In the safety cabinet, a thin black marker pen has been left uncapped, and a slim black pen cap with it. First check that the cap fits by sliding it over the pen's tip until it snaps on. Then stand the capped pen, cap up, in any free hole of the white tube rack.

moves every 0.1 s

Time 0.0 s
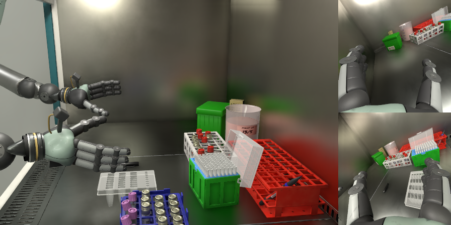C515 R468560420586507551545537419126t500425645i523574647m500574647r477574647e335523381 L450560525599507486484544411126t500576645i523426647m500426647r477426647e311527558

hold
R499499501i500503499r500503499
Ri500511495r500511495
Ri500517491r500517491 L499499501
R500500500i500521487r500521487 L499499501
Ri500516489r500516489
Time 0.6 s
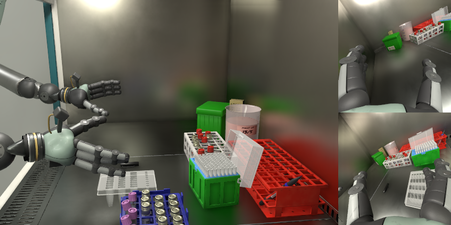C515 R468560420586507551545537419126t500425645i523589639m500574647r477589639e335523381 L450560526599507486484544412126t500576645i523426647m500426647r477426647e311527558

Ri500511492r500511492
Ri500507495r500507495
hold
Ri500502498r500502498
R499499503495500499500t500504500m500496500
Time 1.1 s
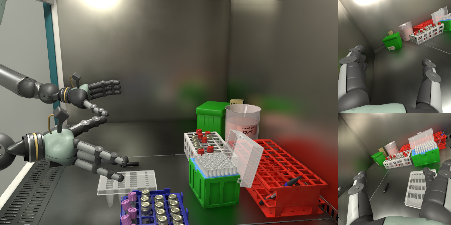C515 R468560420586507551545536418126t500425645i523601630m500574647r477601630e335523381 L450560525599507486484544412126t500576645i523426647m500426647r477426647e311527558

R498499506486500497500t500507500m500493500
R496500510477499495500t500510500m500490500
R495501514469499493500t500511500m500490500
R494501515466498492500t500509500m500490500
R493501516464496492500t500508499m500490499
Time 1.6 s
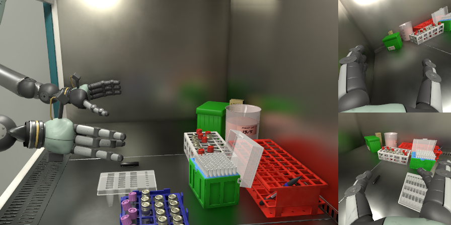C515 R465561427586521546549487414102t500438646i523598633m500558647r477598633e333521378 L450560525599507486484544412126t500576645i523426647m500426647r477426647e311527558

R494501515464495492500t500506499m500489499
R495501514464495492500t500506500m500489500
R496502514465494492500t500507500m500489498
R495502515465493493500t500508500m500489494
R495502514465492493500t500509500m500489489
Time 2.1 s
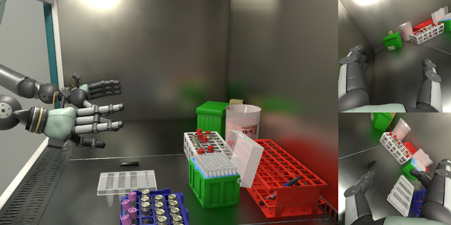C515 R463562434586536536550431448075t500448645i523598633m500540643r477598633e332520378 L450560525599507486484544412126t500576645i523426647m500426647r477426647e311527558

R496502514464492494500t500509499m500490487e504504504
R497502514465492495500t500509496m500490490e505507507
R498502514465491497500t500509492m500490494
R499502514464489500500t500509489m500490498
R500501514465488502500t500509487m500495500
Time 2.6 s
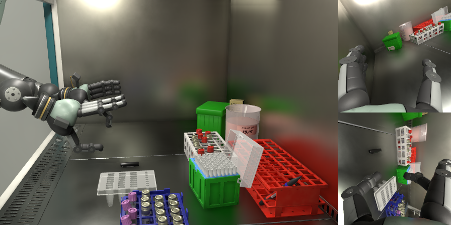C515 R462564441583551522549414512045t500462637i523598633m500525631r477598633e336524382 L450560526599507486484544411126t500576645i523426647m500426647r477426647e311527558

R501501512467486505500t500509490m500495500
R502502512467484508500t500509494m500496500
R503502511469482510500t500507498
R504503510471480511500t500506500
R505503508474479511500t500506501
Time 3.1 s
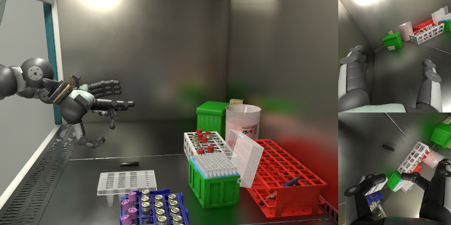C515 R463566446570570512547441566030t500473628i523598633m500520631r477598633e350532387 L450560526599507486484544411126t500576645i523426647m500426647r477426647e311527558

R505503508476477511500t500503500m500498499
R506504507477475511500t500506498i500502498m500491496r500502498
R507507506479474510500t500502500i500505496m500500501r500505496
R508508507480472510500t500501500i500505496m500499500r500505496
R508509507481470509500t500501501i500504496m500504502r500504496
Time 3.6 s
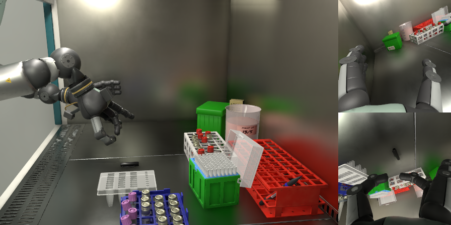C515 R467570450549587507509487599022t500477628i523601631m500517630r477601631e363537397 L450560526599507486484544411126t500576645i523426647m500426647r477426647e311527558

R508508506485471508500i500503497m500503501r500503497
R506507504489474507500
R503504502494481505500
R502501500498490504500
R500500500500496503500
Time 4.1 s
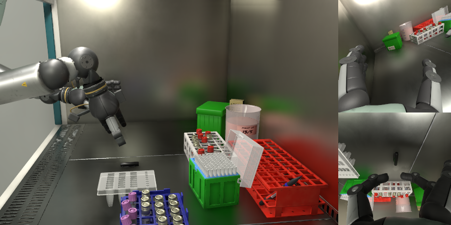C515 R470573452536593510474500597024t500478629i523602629m500520631r477602629e365541421 L450560526599507486484544411126t500576645i523426647m500426647r477426647e311527558

hold
hold
hold
hold
hold
R498498499
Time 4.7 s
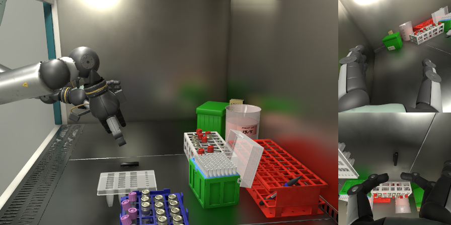C515 R470573452536593510474500597024t500478629i523602629m500520631r477602629e366541423 L450560526599507486484544411126t500576645i523426647m500426647r477426647e311527558

hold
hold
R499501500
R501506502499502505500
R502511504498504511500
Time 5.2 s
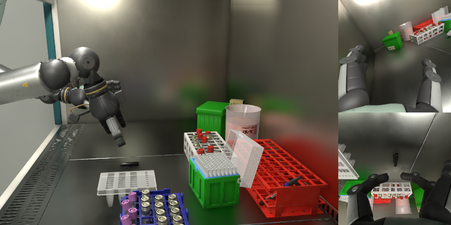C515 R470574452533594509475500597024t500478629i523602629m500520631r477602629e367541423 L450560526599507486484544411126t500576645i523426647m500426647r477426647e311527558

R504514505497505514500
R504517505497506515500
R504520504497506514500
R503521504498505513500
R501518502498504510500
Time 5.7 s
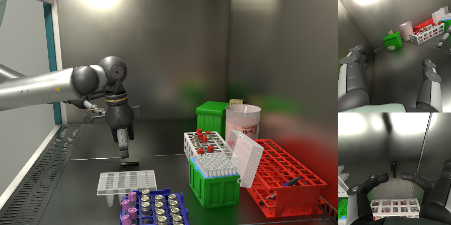C515 R472584454508600502485500599024t500478629i523602629m500520631r477602629e381540429 L450560526599507486484544411126t500576645i523426647m500426647r477426647e311527558

R500514501499503507500
R500507500
R499502500500500501500
hold
hold
hold
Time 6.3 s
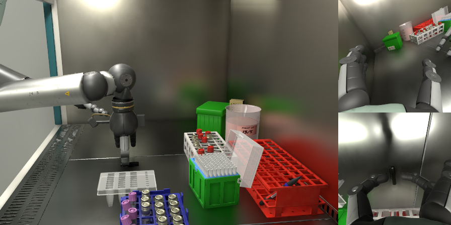C515 R472589455502600500488500599024t500478629i523602629m500520631r477602629e385539430 L450560526599507486484544411126t500576645i523426647m500426647r477426647e311527558

R499501498
R499503497
R499505497
R499505499
R499504500
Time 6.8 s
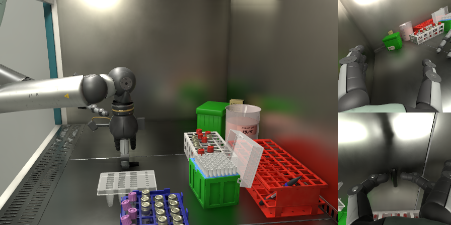C515 R472591454502600500487500599024t500478629i523602629m500520631r477602629e384539430 L450560526599507486484544411126t500576645i523426647m500426647r477426647e311527558

R499504500
R499504499
R499504499
R499504499
R499499499
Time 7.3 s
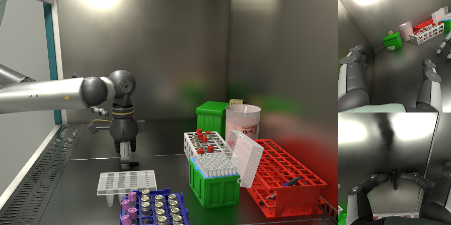C515 R472592454502600500487500599023t500479628i523602629m500520630r477602629e384539429 L450560526599507486484544411126t500576645i523426647m500426647r477426647e311527558

hold
hold
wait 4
Rt500502500m500498500
Rt500505500m500495500
hold
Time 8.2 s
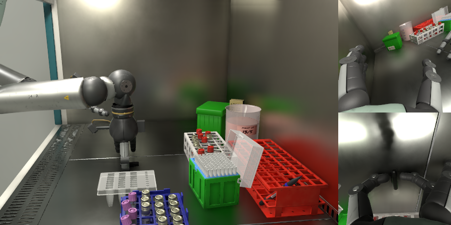C515 R472592454502600500487500599020t500480629i523602629m500518631r477602629e384539429 L450560526599507486484544411126t500576645i523426647m500426647r477426647e311527558

Rt500504500m500495500
Rt500503500m500495500
Rt500503500m500495500
Rt500503500m500495500
Rt500501500m500498500
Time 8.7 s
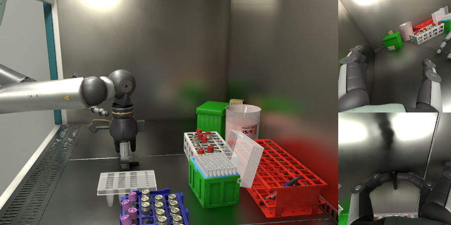C515 R472592454502600500487500599009t500484629i523602629m500512631r477602629e384539429 L450560526599507486484544411126t500576645i523426647m500426647r477426647e311527558

Rt500500499i500499501m500498498r500499501
R499500500t500502498i500495505m500495497r500495505
Rt500503498i500494505m500495497r500494505
Rt500504498i500494505m500495498r500494505
Ri500494505r500494505
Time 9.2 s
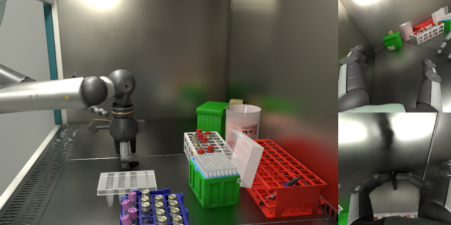C515 R472592454502600501487500599008t500484629i523599632m500510629r477598633e384539429 L450560526599507486484544411126t500576645i523426647m500426647r477426647e311527558

Rt500505498i500494505r500494505
Ri500494505r500494505
R499499499t500506497i500492506m500493498r500493505
R499494499499500498500t500510494i500494504m500486493r500495504
R499487499499501496500t500515489m500479486
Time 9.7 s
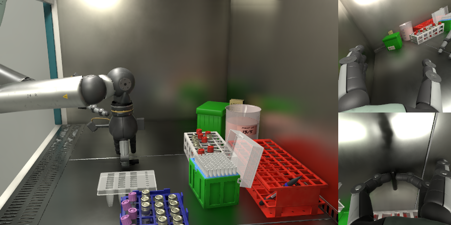C515 R472590454504600501488500599006t500485629i523592638m500509629r477592638e384539430 L450560526599507486484544411126t500576645i523426647m500426647r477426647e311527558

R501481497500505494500i500496503r500496502
R504477496502510493500t500517488i500494504m500480487
R509478494504518493500t500517489m500480489r500497502
R514480492506525494500i500498501r500494504
R516482490507529494500i500499501
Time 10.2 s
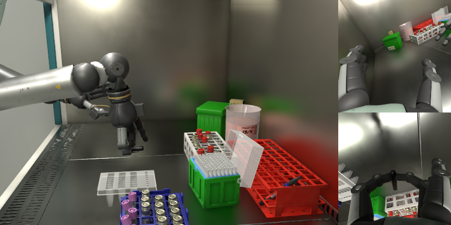C515 R477579451516599504518493598005t500486629i523586641m500508629r477586642e381540428 L450560526599507486484544411126t500576645i523426647m500426647r477426647e311527558

R517480489508532493500t500516488i500498501m500479487r500497502
R518479488508533492500i500498501
R517480489509532492500i500501499m500479488r500501499
R517480489510532493500i500499500r500501499
R517480488510532493500
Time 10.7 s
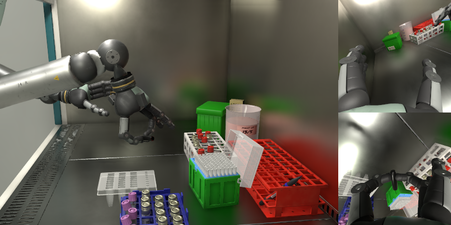C515 R487569445532594506569472567005t500486629i523585642m500508629r477585642e383540425 L450560526599507486484544411126t500576645i523426647m500426647r477426647e311527558

R518479488510531492500i500497502m500480488r500498501
R517480489511531492500i500496502m500479487
R517480488512530492500
R517480488513530491500i500499500r500498501
R517480488514530491500i500499500
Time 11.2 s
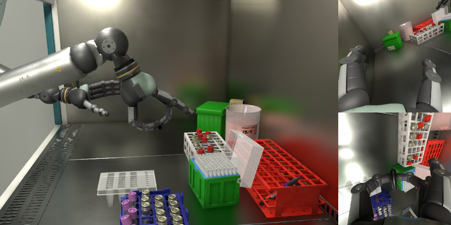C515 R497558439549587503586450510005t500486629i523581644m500509630r477583643e386539420 L450560526599507486484544411126t500576645i523426647m500426647r477426647e311527558

R516481488514529491500i500498501r500498501
R515482489513527492500
R513484490512524492500
R510488492509517494500
R506492495506511495500
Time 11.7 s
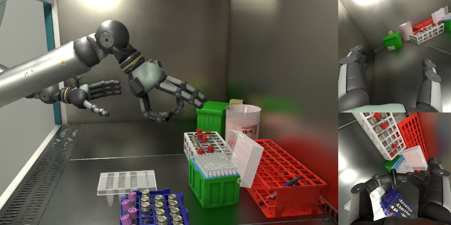C515 R505550434560580499575443466005t500486629i523579645m500509630r477581644e390538417 L450560526599507486484544411126t500576645i523426647m500426647r477426647e311527558

R502495498503506497500
hold
R499499499
hold
hold
R499499500 L499499500
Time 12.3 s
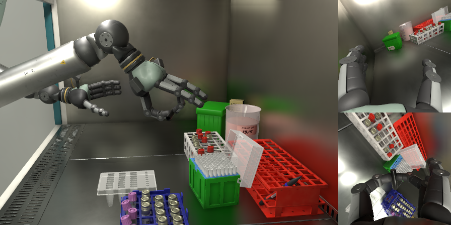C515 R506549433562578497571442461005t500486629i523579645m500509630r477581644e391538417 L450560526599507486484544411126t500576645i523426647m500426647r477426647e311527558

Re505503497 Le499504501
Re509506493
Re510508490 Le498510502
R500497500500500500500e508505493 L499498500e498507501
Re513512486 Le496515502
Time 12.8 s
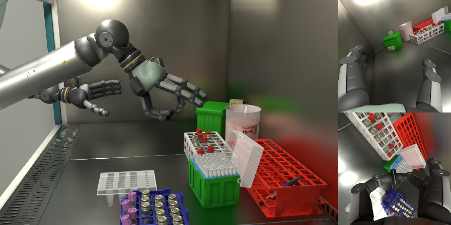C515 R506549433562578497571442461005t500486629i523579645m500509630r477581644e393540415 L450560526599507486484544411126t500576645i523426647m500426647r477426647e310529558

Re515515483 Le496519503
Re515514485 Le497518503
Re514513487 Le497518502
Re514513488 Le497518502
Re514513490 Le498518502
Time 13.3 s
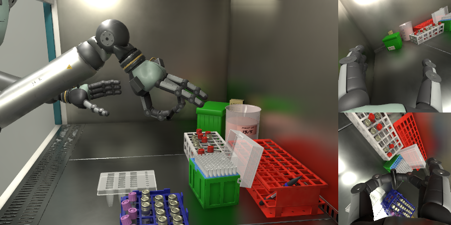C515 R506549433562578497571442461005t500486629i523579645m500509630r477581644e400548407 L450560526599507486484544412126t500576645i523426647m500426647r477426647e308538559

Re514513491 Le498519502
Re514513492 Le499519502
R499499500e514513493 Le499520502
Re513513494 Le500520501
Re511510496 Le500517501
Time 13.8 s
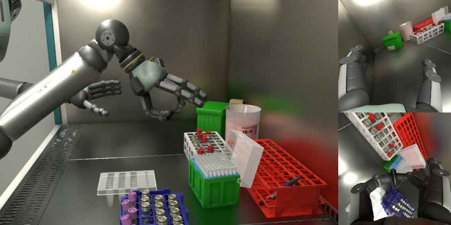C515 R506549433562578497571442461005t500486629i523579645m500509630r477581644e408555402 L450560526599507486484544412126t500576645i523426647m500426647r477426647e307549561

Re508507498 L499500499e501513501
R499500500e506505499 Le501509500
Re504504500
hold
hold
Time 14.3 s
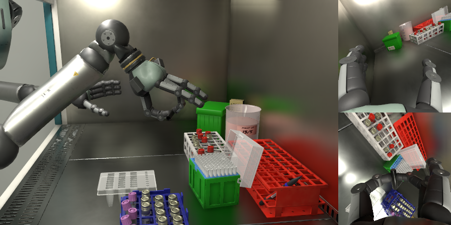C515 R506549433562578497571442461005t500486629i523579645m500509630r477581644e410557401 L450560526599507486484544412126t500576645i523426647m500426647r477426647e306553561

hold
hold
R509498495504506497500
R521497489508512493500
R533496483512518490500
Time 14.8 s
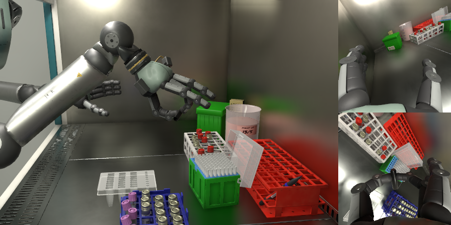C515 R512548430567574496562442448005t500486629i523579645m500509630r477581644e411557403 L450560525599507486484544412126t500576645i523426647m500426647r477426647e306553561

R540495479514523488500
R543493477516524487500
R544492476517524486500
R544493475518524486500
R544493474519524486500
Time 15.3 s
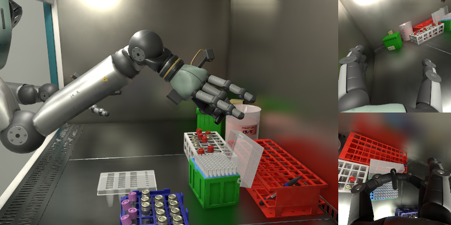C515 R537545417578560485518455412005t500486629i523579645m500509630r477581644e417556421 L450560526599507486484544412126t500576645i523426647m500426647r477426647e306553561

R543495473521522487500
R544497472523520487500
R544500471525516488500
R542502470527512489500
R536504472527509490500
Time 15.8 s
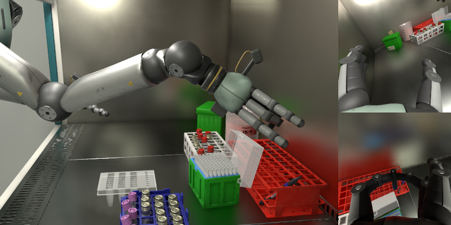C515 R560545401585551486484500401005t500486629i523579645m500509630r477581644e430543440 L450560526599507486484544412126t500576645i523426647m500426647r477426647e306553561

R531505476524506492500
R522504482519503494500 L499499500
R514502487513501496500
R506500493507501497500
R501498498
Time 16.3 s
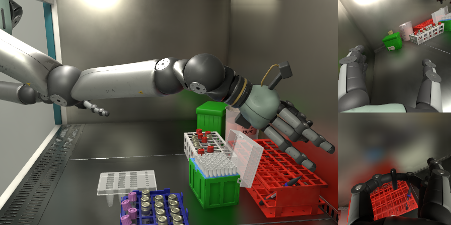C515 R570547394588547495481527406005t500486629i523579645m500509630r477581644e439532438 L450560526599507486484544412126t500576645i523426647m500426647r477426647e306553561

R499499500500500500500
hold
R499500499
R501509493
R503518486
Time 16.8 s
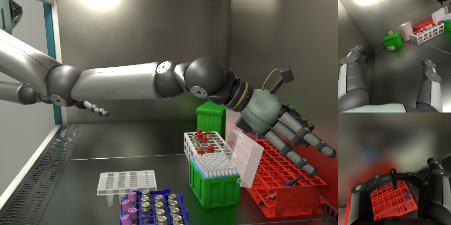C515 R570550392588547495481526405005t500486629i523579645m500509630r477581644e439532437 L450560526599507486484544412126t500576645i523426647m500426647r477426647e306553561

R505523483
R505524482
R504520485
R502512491
R500505496
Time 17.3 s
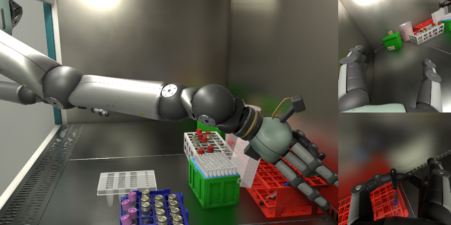C515 R573560385588547495481526405005t500486629i523579645m500509630r477581644e441532429 L450560525599507486484544412126t500576645i523426647m500426647r477426647e306553561

hold
hold
hold
R496503501
R494507503501500501500
R494508504502500502500
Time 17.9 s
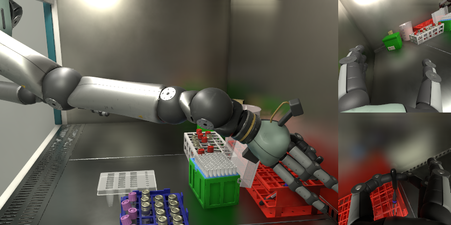C515 R572562385588548495481527406005t500486629i523579645m500509630r477581644e440533430 L450560526599507486484544412126t500576645i523426647m500426647r477426647e306553561

R495506504502500503500
R494506504502500503500
R494506504502500503500
R494506504503500503500
R495504503503500503500
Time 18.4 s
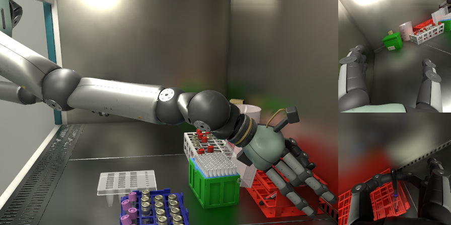C515 R570566387585552498479530407005t500486629i523579645m500509630r477581644e440533431 L450560526599507486484544412126t500576645i523426647m500426647r477426647e306553561

R495504503502500503500
R496504502501500502500
R496503502501500501500
R497502501501500501500
R498500501
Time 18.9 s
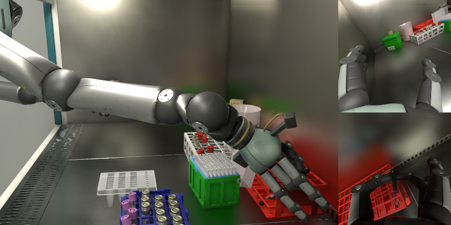C515 R568569388583555499478532408005t500486629i523579645m500509630r477581644e439534431 L450560526599507486484544412126t500576645i523426647m500426647r477426647e306553561

hold
hold
R499499500
hold
R499499500
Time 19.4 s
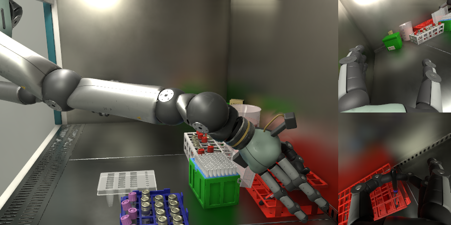C515 R568569388583556499478532408005t500486629i523579645m500509630r477581644e439534431 L450560526599507486484544412126t500576645i523426647m500426647r477426647e306553561

R496502502
R494504504499499499500
R495506504498499498500
R497505502498500497500
R496507502499500498500
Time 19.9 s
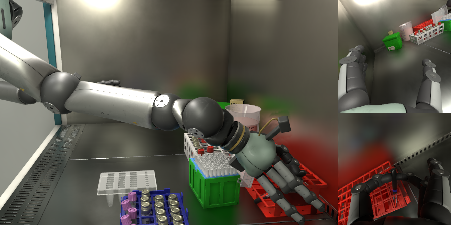C515 R567571389585553498479530407005t500486629i523579645m500509630r477581644e437536433 L450560526599507486484544412126t500576645i523426647m500426647r477426647e306553561

R495510503499500499500
R495513504
R495515504
R495514504
R495512504t500515491m500477484r500499500
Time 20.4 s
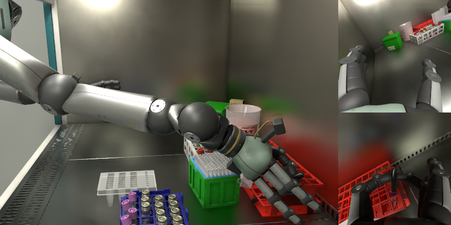C515 R566572390586552497479529407005t500486628i523579645m500509630r477581644e436537434 L450560526599507486484544412126t500576645i523426647m500426647r477426647e307553561

R495509504
R495507504
R496506503r500498501
hold
hold
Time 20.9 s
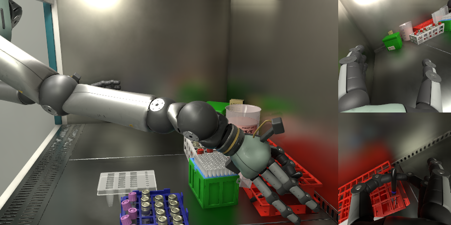C515 R565572390585552498479530407005t500486628i523579645m500509630r477579645e436537435 L450560526599507486484544412126t500576645i523426647m500426647r477426647e307553561

R498503501500500500500
R499500500t500512493m500482488
R499500500t500504498m500493497
Rt500499500m500499500
Rm500501500
